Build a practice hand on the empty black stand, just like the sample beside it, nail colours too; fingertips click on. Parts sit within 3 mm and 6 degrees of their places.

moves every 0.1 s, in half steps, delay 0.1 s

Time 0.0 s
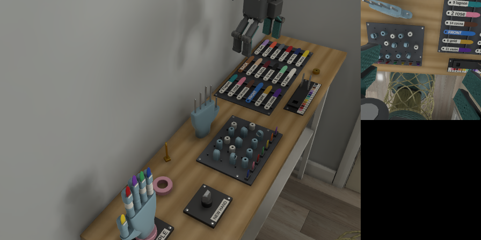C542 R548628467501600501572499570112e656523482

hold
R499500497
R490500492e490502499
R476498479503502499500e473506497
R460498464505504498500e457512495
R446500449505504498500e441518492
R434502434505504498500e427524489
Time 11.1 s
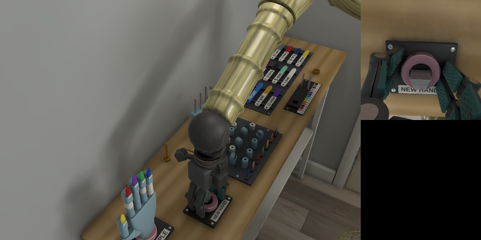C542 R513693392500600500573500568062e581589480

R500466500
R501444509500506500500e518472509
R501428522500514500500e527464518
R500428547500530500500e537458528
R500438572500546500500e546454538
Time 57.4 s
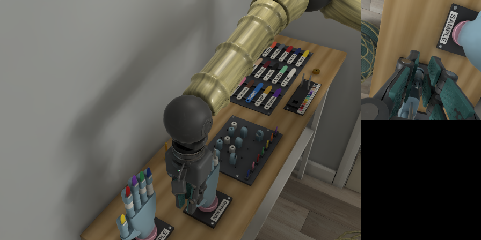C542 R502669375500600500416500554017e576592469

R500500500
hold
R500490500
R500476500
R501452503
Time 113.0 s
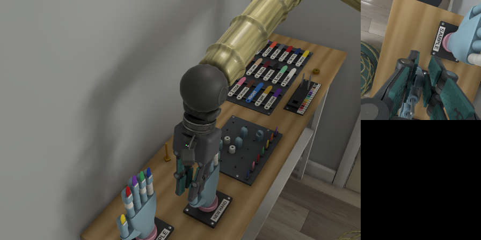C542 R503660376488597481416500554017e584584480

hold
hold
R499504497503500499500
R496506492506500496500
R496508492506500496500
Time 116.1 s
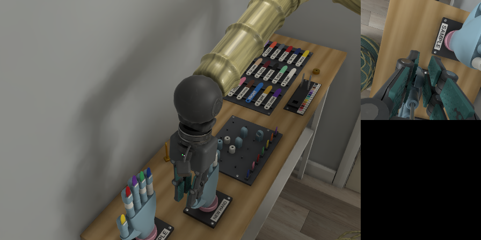C542 R502663375492599488416500554017e581584474

R506490508489500507500
R506492506492500506500
hold
hold
hold
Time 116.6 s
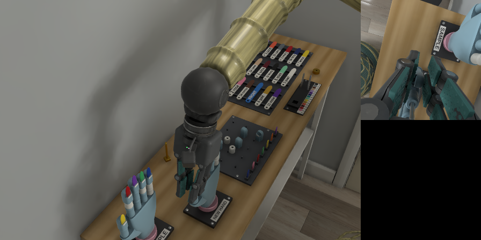C542 R503661376488597481416500554017e584584480

hold
R500498500500500500510
R500498500500500500509
hold
hold
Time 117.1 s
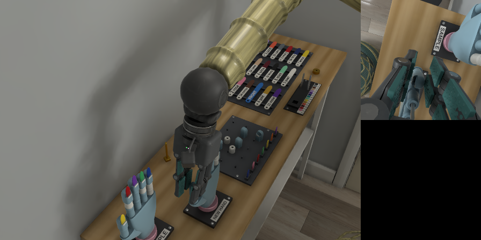C542 R503661376488598481416500554026e584584480

hold
hold
R500486500e501500503
R500466500e504492501
R502442505500498500500e512478502
R508426513501496498500e519470507
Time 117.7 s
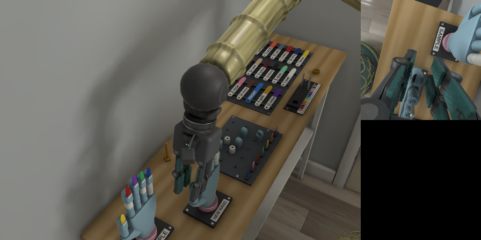C542 R503658376488597481416500554026e584583480

R518424534503490499500e528472523
R530442558505484498500e533482539
R541472574508480496500e538494554
R546500585508478494500e540504561
R546520585508476494500e539512563
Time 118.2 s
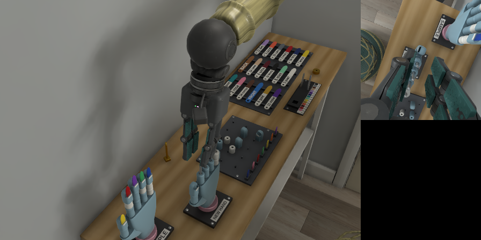C542 R509642388491598484411499545026e592577488

R546532585510476497500e537518562
R544546579510478497500e535522557
R540556572508480496500e531526551
R536568566508482496500e524530545
R534576559508484496500e521532542
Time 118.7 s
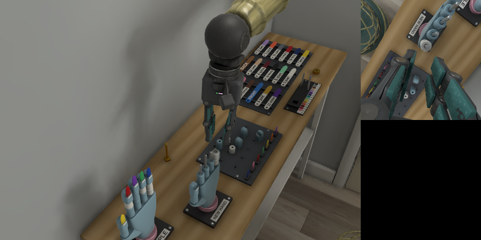C542 R521651409497599490403499525026e602582505

R531578556507486498500e520534539
R529578555507486498500e521534537
R530576553507484498500e521534535
R529572551507486498500e521530531
R523558542504490499500e518524526
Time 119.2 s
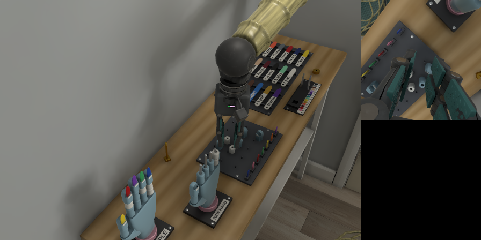C542 R529672425499600496401500511026e608592516

R518540528504492499500e514516520
R508520513e506508508
R501506503e501502503
R501498498500500500500e500498500
R501498498
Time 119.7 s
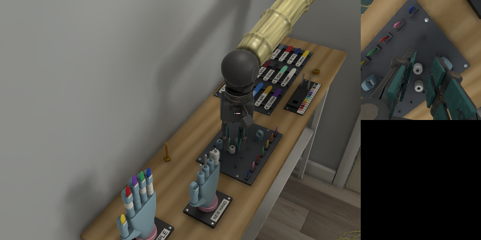C542 R533682432500600499400500505026e611596520

hold
hold
R500514500
R500528500
R500534500
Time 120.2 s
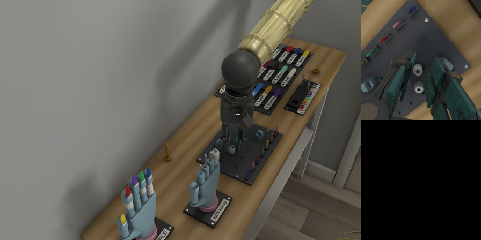C542 R533683432500600498400500505026e611596520

R500530500e495518502
R500526500e495520502
R500524500
R500516500
hold
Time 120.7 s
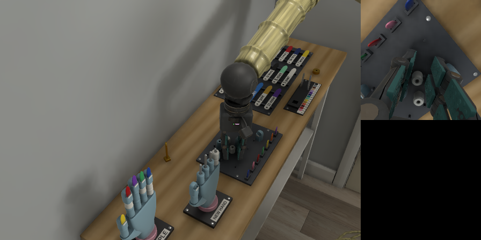C542 R533691432500600498400500505026e609600520

hold
hold
R500500500500500500474
hold
hold
hold
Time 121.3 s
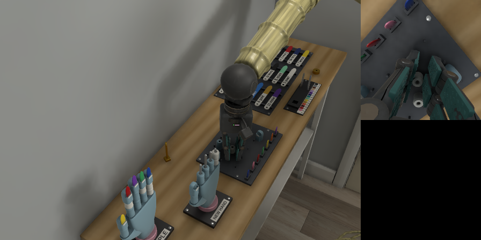C542 R533691432500600498400500505016e609601520

R500492500
R500478500
R498454495e507478498
R493430485500504500500e503468491
R485418471500510500500e494456476
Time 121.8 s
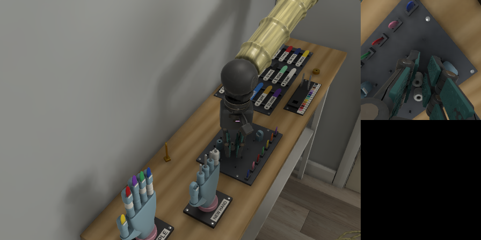C542 R532686432500600498400500505016e610598520

R478416456500516500500e481452464
R471418445500520500500e473452452
R470418441501522498500e470452447
R470418441500522500500e473452446
R470418442500520500500e476454447
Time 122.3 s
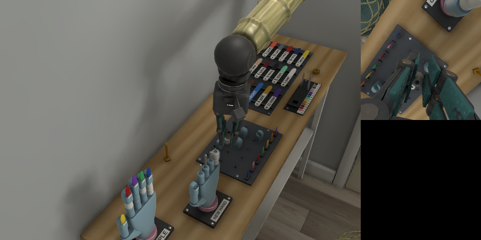C542 R527664420500600499402500520016e605585510

R467424439500522500500e472458441
R465434432500524500500e468460435
R462446423500528500500e464464428
R458458417499530502500e461470420
R464480428499526502500e465482430
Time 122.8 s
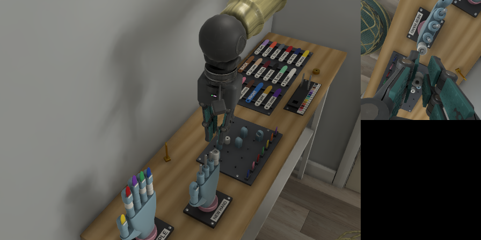C542 R517645402500600499409500542016e597574492

R475504451500518500500
R487514476
R496508494497502501500
hold
hold
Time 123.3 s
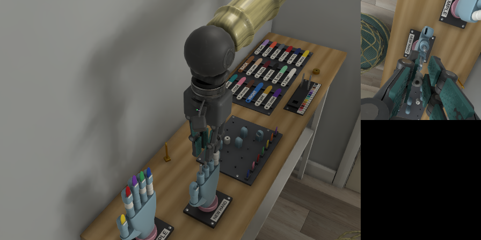C542 R512644390499600499416500554016e591572481

hold
R501504498
R502506501
R503510503
R501510503
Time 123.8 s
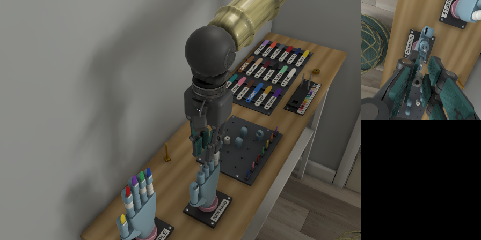C542 R512645391499600498416500554016e591572481

R500512500
R501510498
hold
hold
hold
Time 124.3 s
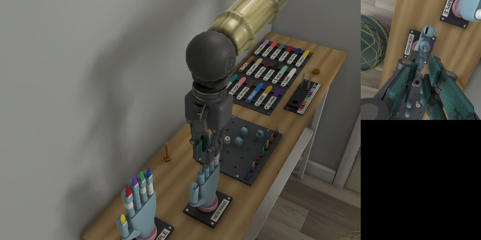C542 R512647391499600498416500554016e591573482

R500514500
R500528500e492514504
R500532500e492516504
R499526502e495512502
Re497506501
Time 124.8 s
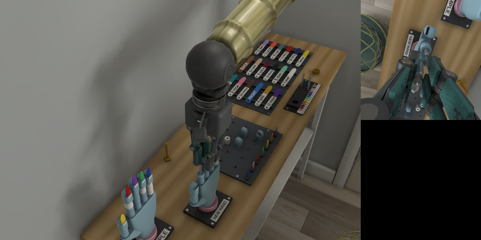C542 R512653391499600498416500554016e590575482

R500502500
hold
hold
R500500500500500500510
hold
hold
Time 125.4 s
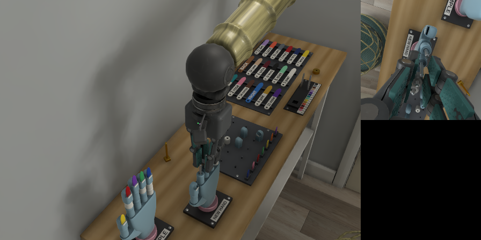C542 R512653391499600498416500554021e590576482

hold
R500498500
R500484500
R502468501
R504452508500490500500e513486507
R507446517500476500500e515494518
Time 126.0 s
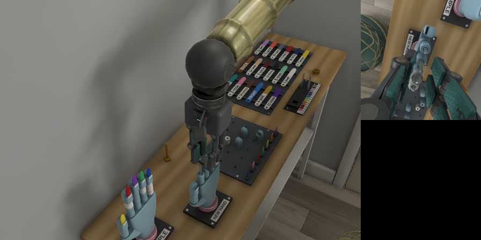C542 R512650391499600498416500554026e591574482

R510464531500460500500e515508531
R516490540500448500500e514522543
R516506544500442500500e513532547
R515512546502440501500e513534547
R516518544502440501500e512538545
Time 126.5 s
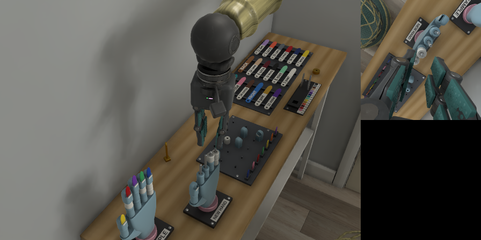C542 R515643400500600498402500518026e594577491

R516520544500440500500e514538545
R518524545500440500500e514540543
R516530544500442500500e515540541
R517550542500442500500e511550540
R514568543500442500500e512558543
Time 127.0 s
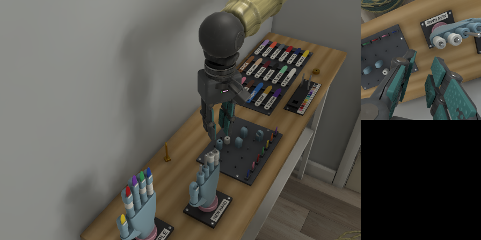C542 R519649412500600498407500462026e598588504

R516582544500442500500e512564543
R516586544502444501500e513566541
R516588540502444501500e514562537
R514584539500446500500e516556533
R512566532500456500500e514546526
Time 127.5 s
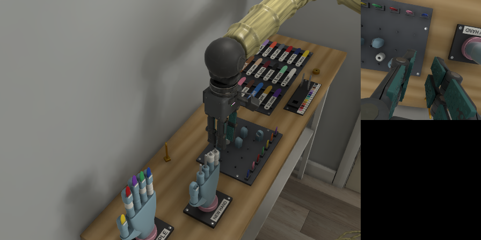C542 R523671424501600499440500420026e602605515

R509546522500470500500
R506524508500484500500
R501506503
hold
hold
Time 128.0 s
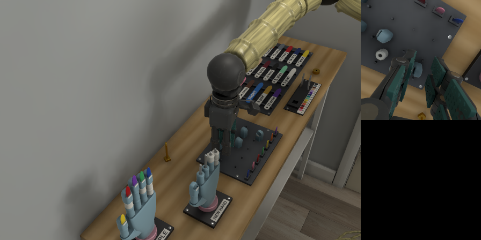C542 R525682429502600499462500408026e604612519

R500512500500502500500
R500526500500504500500
R502532501500504500500e497518501
R502528501e497520501
R500526500e497516501
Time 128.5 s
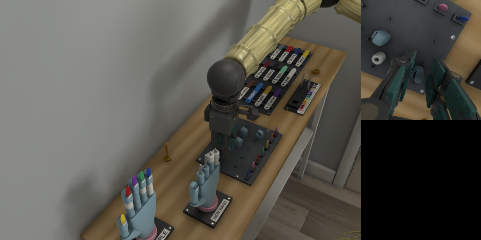C542 R525687429502600499460500409026e604614519

R500522500e499510502
R500514500e498508499
hold
hold
hold
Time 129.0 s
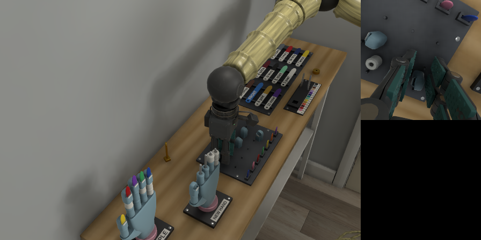C542 R525691429502600499459500409026e603617519

R501500498500500500474
hold
R500500500
hold
R500498500
R500484500
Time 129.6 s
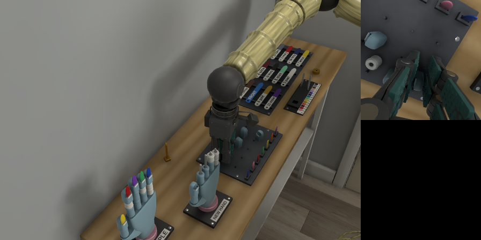C542 R525691429502600499459500409017e603617519

R499468497500502500500
R495444490500514500500e498472493
R491424478500528500500e493460485
R487414466500542500500e486448474
R486412457501554498500e481438464
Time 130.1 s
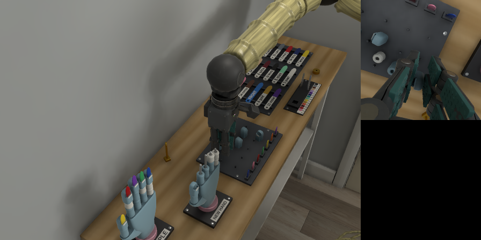C542 R524679427501600499450500413017e603610518

R485410454501558498500e483434460
R483410453500558500500e483436458
R485414454500558500500e486438457
R485420454500560500500e488438455
R483436453500560500500e486444455
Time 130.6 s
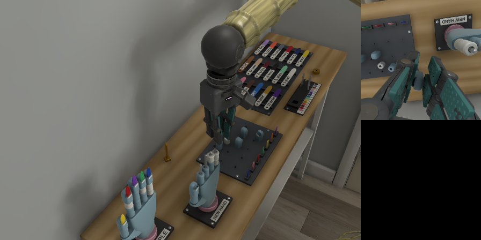C542 R520655415501600499413500451017e599593507

R483456453500558500500e485454454
R482472455500558500500e486460457
R483480453498560499500e485462454
R483480453500560500500e487462453
R485482454500560500500e487466453
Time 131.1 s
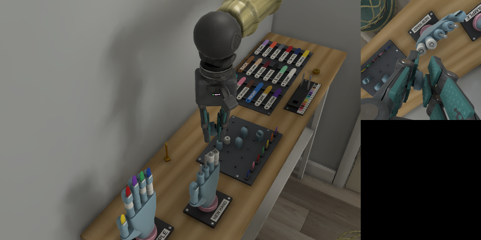C542 R516644402500600498400500505017e595580494

R485482454500560500500e490464452
R485486459500554500500e491468454
R489506471500536500500
R495524485500518500500
R497520497497508501500
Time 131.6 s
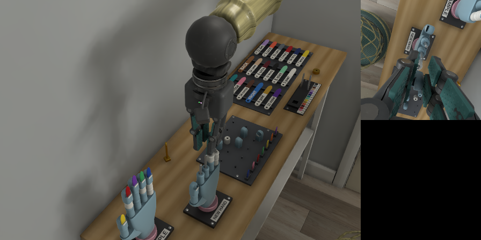C542 R512641391500600499414500551017e592572482

hold
R502500501500500500500
hold
hold
R502504501
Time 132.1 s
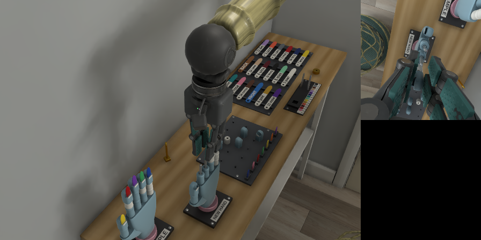C542 R512644390499600499416500554017e591572481

R502508501
R502510501
R500512500
R500512500
R500512500
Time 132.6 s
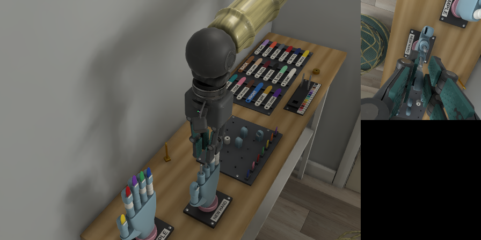C542 R512646391499600499416500554017e591573482

R500516500
R500518500e495514507
R500520500
R500524500
R501528498
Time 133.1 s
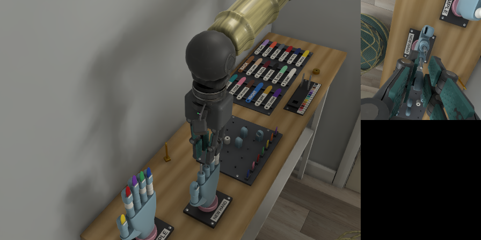C542 R512647391499600499416500554017e590574482

R500526500
R500530500
R498502499500500500500
hold
hold
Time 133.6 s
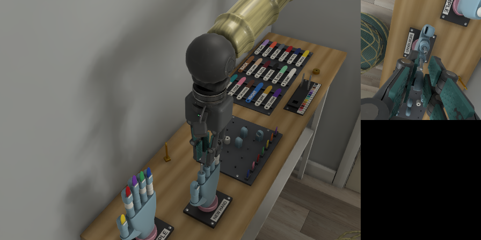C542 R512648391499600500416500554017e590573481

hold
hold
hold
hold
R500500500
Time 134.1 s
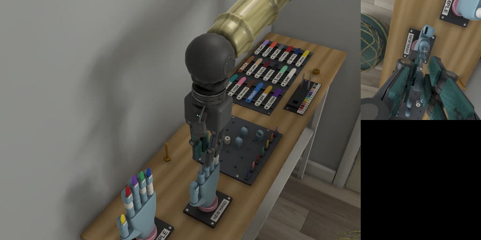C542 R512648391499600500416500554017e590573481

hold
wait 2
R500500500500500500510
R500500500500500500509
hold
hold
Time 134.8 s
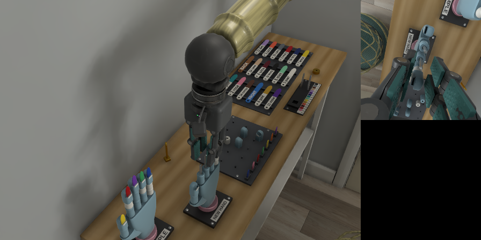C542 R512648391499600500416500554027e590573481

hold
R500490500
R503476499497500501500
R505466515
R510462542e525490530
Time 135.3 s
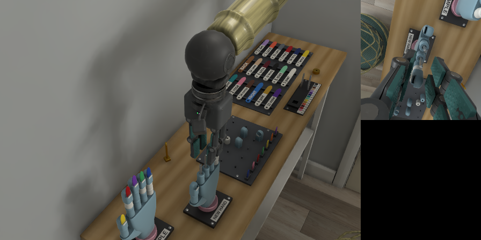C542 R512646391499600499416500554026e591572481

R514476569e535498551
R518500587e541506564
R520532588e537518564
R516560574e525530556
R514578562e517538548
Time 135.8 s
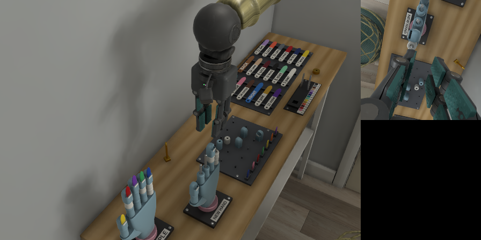C542 R516643409498600498416500554026e600572495

R511582557e514538543
R513584558e514540543
R513582558e515540541
R513584558e516540540
R514580556e516540538
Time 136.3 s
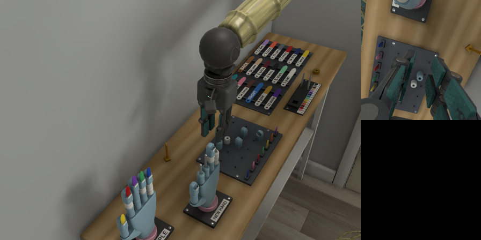C542 R519663424499600498416500554026e605583508

R510568548e513534530
R508552537e511526523
R506530519
R504510508
hold
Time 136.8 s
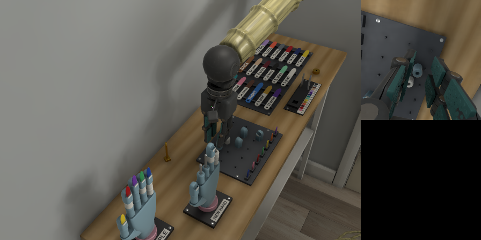C542 R521681436499600498416500554026e608591515

hold
R498502499
R499516497
R499530496
R499536497e491520501
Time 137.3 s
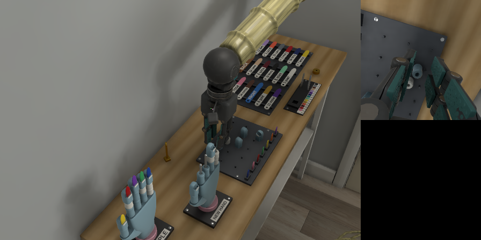C542 R522684437499600498416500554026e608592515

R500532500500498500500e491522501
R500520500e494512500
R501506498e498502499
Re500500500
hold
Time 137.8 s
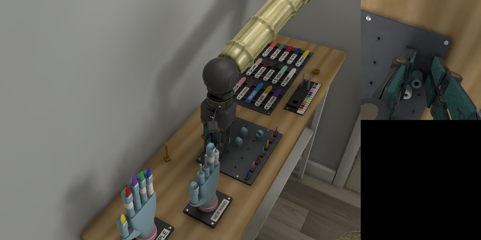C542 R521690436499600498416500554026e606595515

R500498500500500500474
hold
hold
hold
R500498500
R500486500
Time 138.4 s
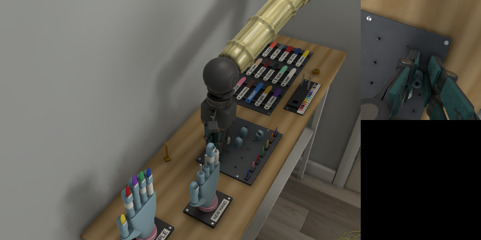C542 R521689436499600498416500554017e606595515

R499468497
R496446482e498476487
R491430465e493468478
R487422453e486462467
R485416448e484458462
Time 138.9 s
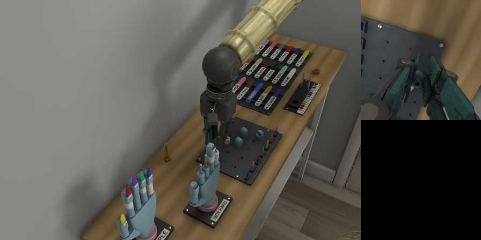C542 R521679433499600498416500554017e606590513

R485416446e484462462
R487416447e484460460
R487416447e487460459
R485414446e486462457
R485418446e485464454
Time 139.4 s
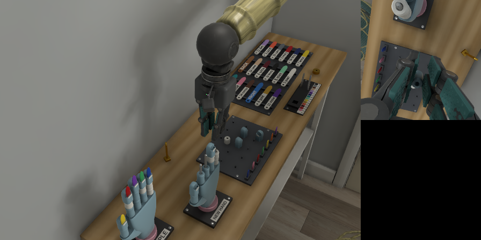C542 R517656418499600499416500554017e602578502

R485422441e481464451
R481436427e474472442
R477456415e465480432
R475478408e458490428
R477494411e458496432
